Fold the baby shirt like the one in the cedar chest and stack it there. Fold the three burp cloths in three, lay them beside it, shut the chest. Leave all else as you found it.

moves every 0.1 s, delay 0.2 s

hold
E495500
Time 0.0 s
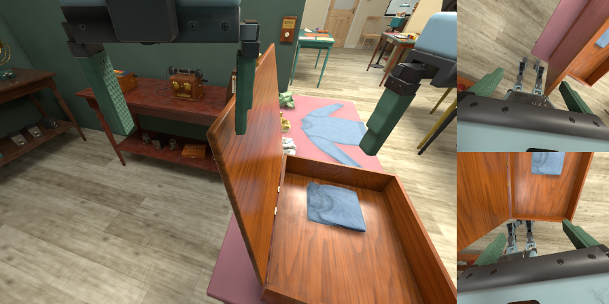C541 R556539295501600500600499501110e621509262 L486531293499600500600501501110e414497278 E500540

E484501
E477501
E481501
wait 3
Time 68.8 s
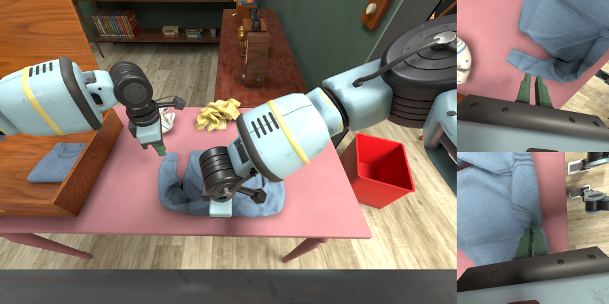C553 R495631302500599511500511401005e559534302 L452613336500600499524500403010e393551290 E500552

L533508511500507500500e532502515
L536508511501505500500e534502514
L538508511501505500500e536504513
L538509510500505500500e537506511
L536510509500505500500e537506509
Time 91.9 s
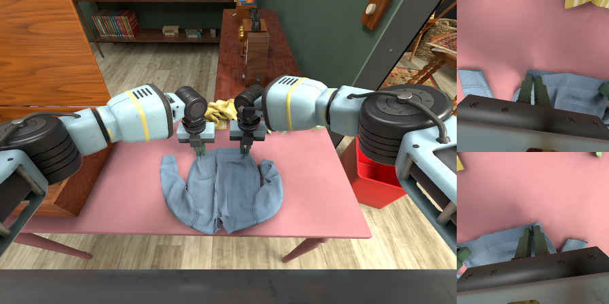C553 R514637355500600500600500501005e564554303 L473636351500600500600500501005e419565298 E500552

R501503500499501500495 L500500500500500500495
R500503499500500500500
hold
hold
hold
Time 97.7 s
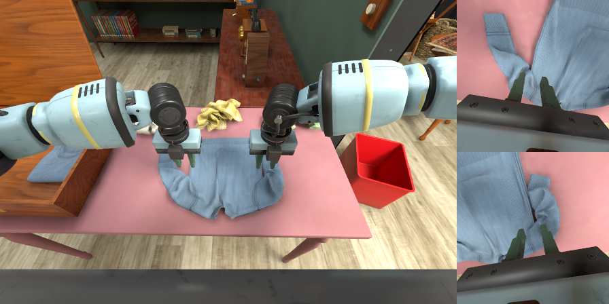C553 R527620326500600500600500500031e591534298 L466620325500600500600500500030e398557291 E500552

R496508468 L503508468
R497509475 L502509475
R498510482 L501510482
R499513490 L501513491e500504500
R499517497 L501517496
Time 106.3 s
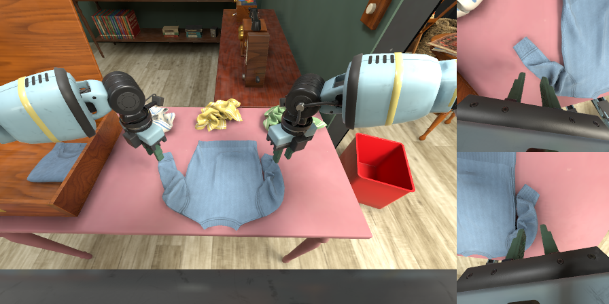C553 R540617338500600499592500540030e598534295 L441617338500600500580500440030e386552285 E500552

R502500507 L496500507
hold
hold
R497501504500505500496 L503506504500499500497
R494503509500511500500e488498505 L505512508500499500497
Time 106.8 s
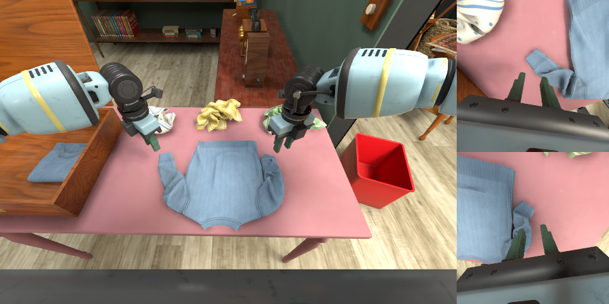C553 R541617343500600500591500542030e596536296 L438617343500600500576500435030e388552286 E500552

R493506510500514500500e488501505 L506516509
R494507509500515500500 L505516508
R495511507500516500500 L504517505
R495514506500516500500 L502518503
R497518504500515500500 L500518502
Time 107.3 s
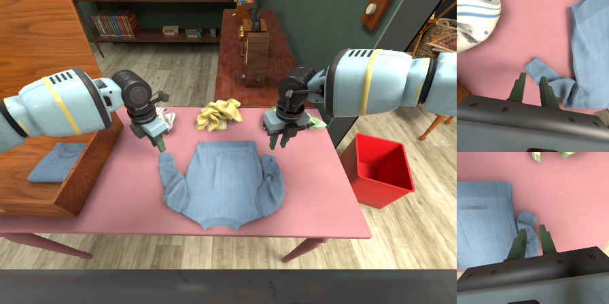C553 R538620347500600500598500522026e591536298 L441624347500600499577500436027e392555288 E500552

R498520502500513500500 L500519501
R499527500500508500500 L500517500
R500531501 L500516499
R501524500 L500512500
R500512500 L500507500
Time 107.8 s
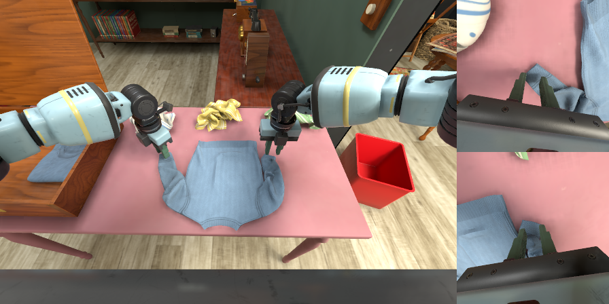C553 R537632348500600500600500500026e587543300 L441634347500600500577500436027e395560289 E500552

R500505500 L500504500
R500504500 L500505500
R500503500
hold
hold
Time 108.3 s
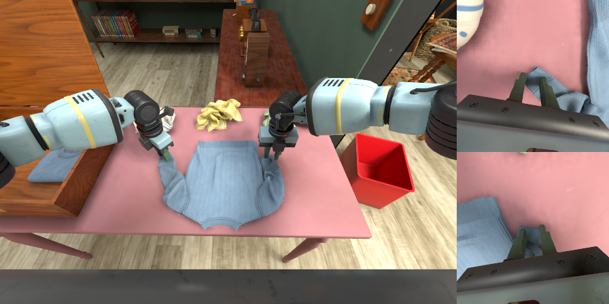C553 R537637349500600500600500500026e586547300 L441637347500600500577500436027e395562289 E500552

R500502500500500500495 L500501500500500500495
hold
hold
hold
R500502500499500500496 L500501500500500500495
Le500496501
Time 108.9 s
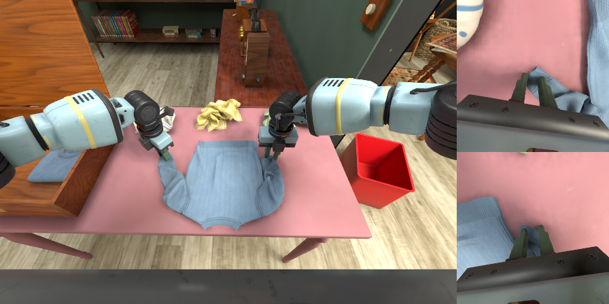C553 R537637349500600500600500500021e586547300 L441637347500600500577500436022e395562289 E500552

R500502500500500500500
hold
hold
R501502500500500500495 L500501500500500500496
hold
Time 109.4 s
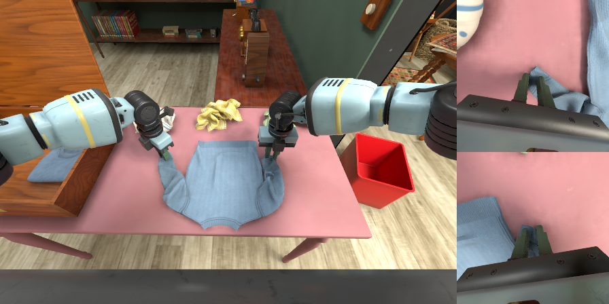C553 R537637349500600500600500500017e586547300 L441637347500600500577500436017e395561289 E500552

hold
R500502500500500500497 L500501500500500500496
hold
hold
R501502500500500500497 L500501500499500500497
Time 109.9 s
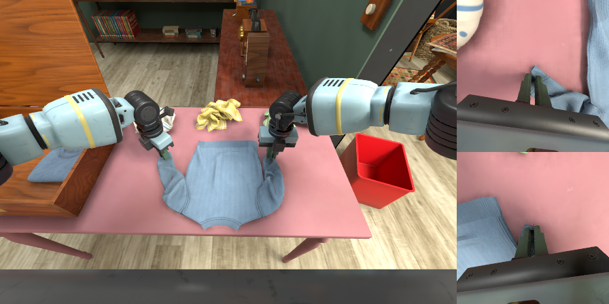C553 R537637349500600500600500500008e586547300 L441637347500600500577500436009e395561289 E500552

hold
R501502500499500500504 L500501500500500500504
hold
R500502499500500499495 L500501500500500500495
hold
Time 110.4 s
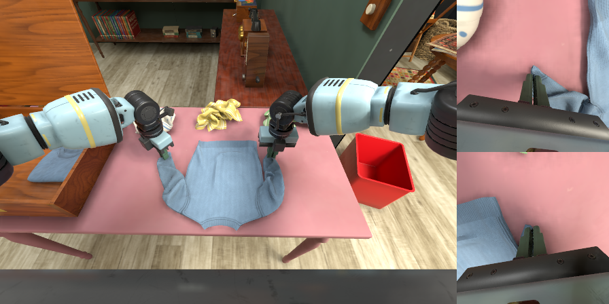C553 R537637349500600500600500500005e586547300 L441637347500600500577500436004e395561289 E500552

R500502500
hold
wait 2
R507496503500502500500 L497495503500497500500
R515490505500504500500e508492498 L493489505500494500500
R519487507500505500500e510490497 L491487506500492500500
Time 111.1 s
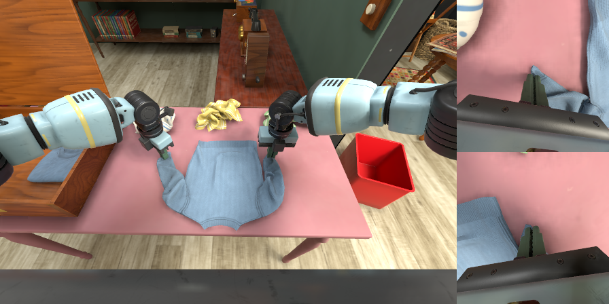C553 R537637349500600500600500500003e586547300 L441637347500600500577500436002e395561289 E500552

R519489506500505500500e511493496 L490489504500491500500
R520493506500506500500e511496496 L489495502500490500500
R520497505500508500500 L488498501500490500500
R522500503499510500500 L487501500500490500500
R523500500500510500500 L487500499500490500500
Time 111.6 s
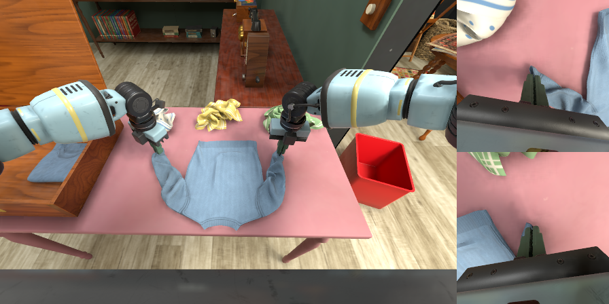C553 R546632352500600500600500491003e591544298 L436632349500600500585500448002e393559288 E500552

R524500497500510500500 L486501498500489500500
R524500495500510500500 L485500498500489500500
R524501492500510500500 L484501497500490500500
R524502490500510500500 L484501497499490500500
R524502489499509500500 L484502497499491500500
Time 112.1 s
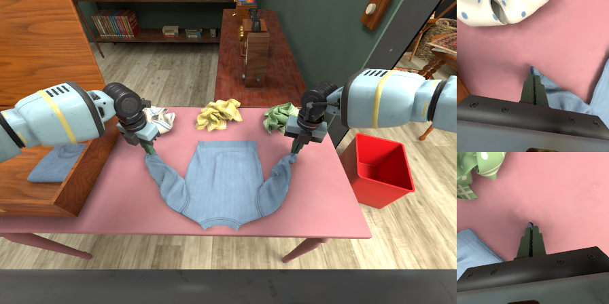C553 R559632351500600500596500473003e599543295 L429632348500600500594500466002e389559285 E500552

R523502488499509500500 L483501496500491500500
R521502487500509500500 L484501496500491500500
R519502487500508500500e515494489 L486501496500492500500
R512502492 L492501498
hold
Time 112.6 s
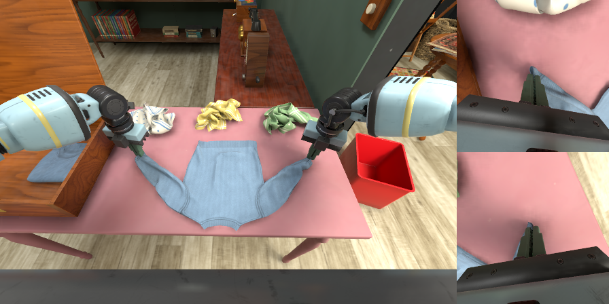C553 R571633345500600500590500457003e610542289 L420633346500600500598500482002e384559281 E500552

L499501500
hold
L501499500
L506492500500499500500
L510485501500497500500
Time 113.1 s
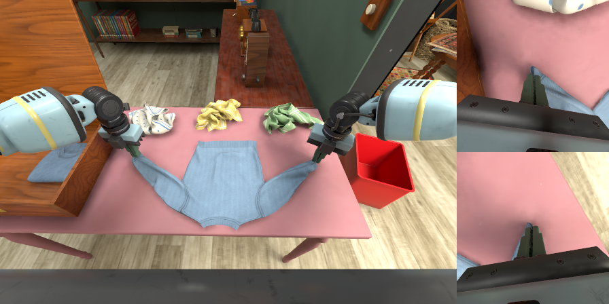C553 R574633343500600499589500454003e612541287 L418633346500600499599500486002e383559280 E500552

L513481501500497500500
L515480501500498500500e503490504
L515481501500497500500e504490505
L516481501500497500500e506491507
L518482501500497500500e507492507
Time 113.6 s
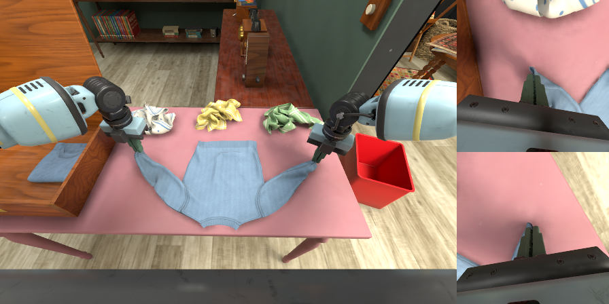C553 R574633343500600499589500454003e612541287 L423626346500600500599500489002e384556282 E500552

L519483501500497500500
L520485501500497500500
L521486501500497500500
L522487501500496501500
L524488502501495502500
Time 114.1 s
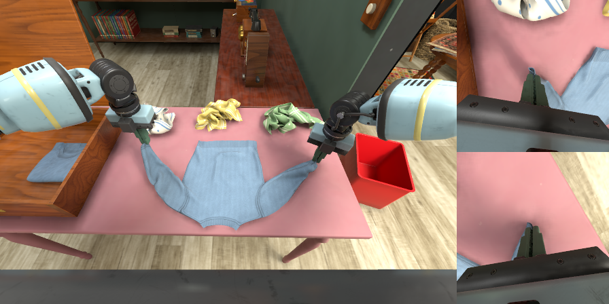C553 R574633343500600499589500454003e612541287 L434615347500600500600500496002e389551286 E500552

L525489503501495502500
L527489502501495502500
L528490502501495503500e522492512
L528491502501495503500e522491511
L529492503502495503500
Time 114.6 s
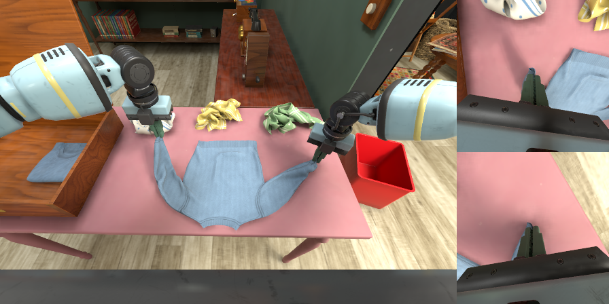C553 R574633343500600499589500454003e612541287 L447609348496600501600504505002e398548292 E500552

L529495502501494503500
L528497502502494503500
L527500502502495503500
L527504502502495503500
L527507502502494503500
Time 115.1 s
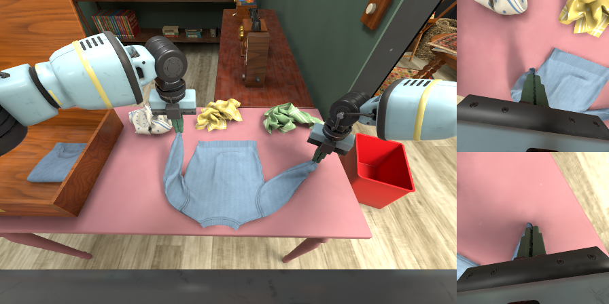C553 R574633343500600499589500454003e612541287 L463606350489599504598510515002e412547298 E500552

L527510502503494504500
L527512502503495504500
L526514502502495504500e531504503
L524515501502495503500e531504503
L523515501503495503500
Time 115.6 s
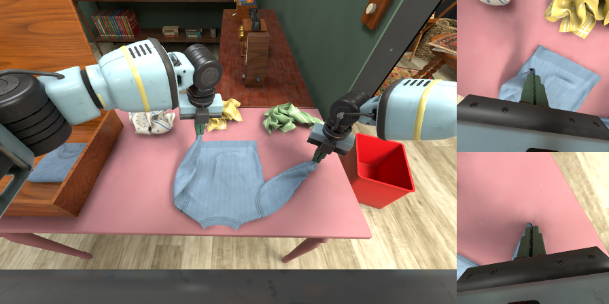C553 R574633343500600499589500454003e612541287 L476610351483598506596515524002e425549301 E500552

L521516501503495503500
L519516501502496503500
L517516501502497503500
L516517501503497503500
L516518500503496503500
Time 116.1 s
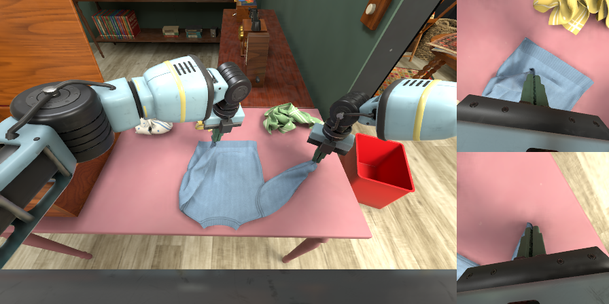C553 R574633343500600499589500454003e612541287 L488618352476597508592520533002e441553301 E500552

L514519500502497503500
L513519500502497503500
L511519500502497502500
L510517500502497502500
L506511500
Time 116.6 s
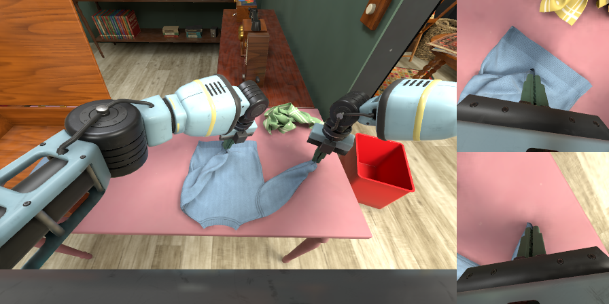C553 R574633343500600499589500454003e612541287 L496628352470595510589524540002e454559299 E500552

hold
hold
L500500500
hold
L500500500500500500516
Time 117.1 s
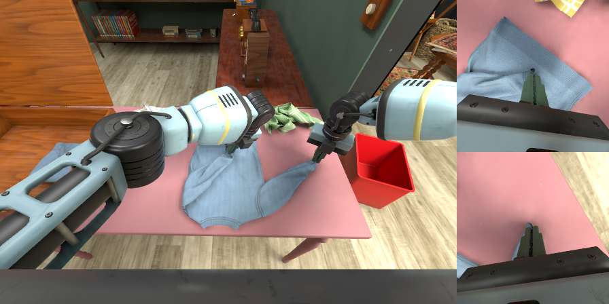C553 R574633343500600500589500454003e612541287 L498633352468594511587525542002e460562297 E500552

hold
hold
hold
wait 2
L501498500500500500508
L503488498499500498500
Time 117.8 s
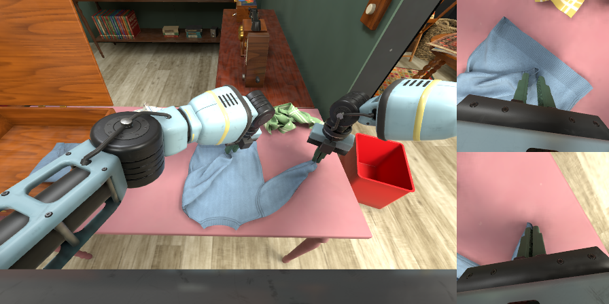C553 R574633343500600499589500454003e612541287 L498633352468594511587524542018e460562297 E500552

L506478497498500496500
L504476498498501494500e486484507
L502480498497503494500
Re504507497 L499488499498502496500
Re507515495
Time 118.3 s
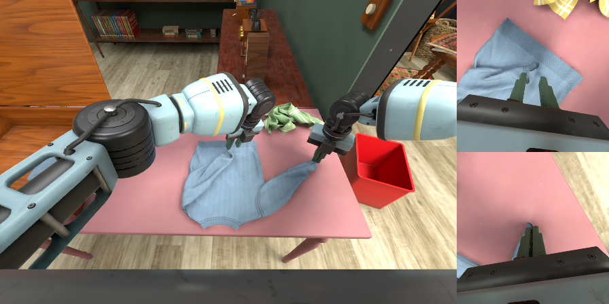C553 R574633343500600500589500454003e612541287 L500625351474596510589520541026e456558299 E500552

R501500500e508519494
Re507519494 L501500500
Re506519494
Re505519494
Re504519494
